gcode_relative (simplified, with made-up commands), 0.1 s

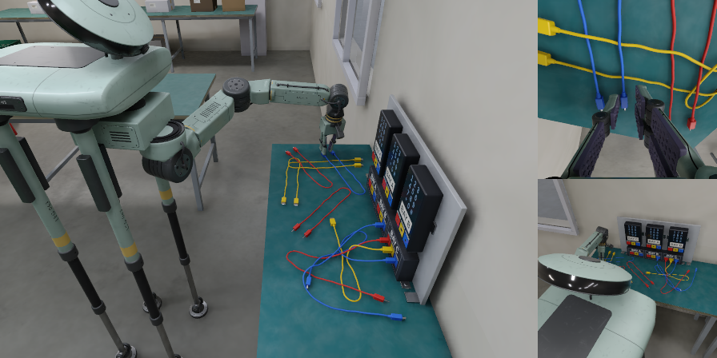R 692 434 61, -10 17 -98, -90 -43 1, 21. Base. Camera 673 -767 777, -15 79 -59, 99 17 -2

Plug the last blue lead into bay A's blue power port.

G91 G1 X-2.1 Y4.5 Z-2.2 A-0.3 B-0.2 C0.6 S20.9
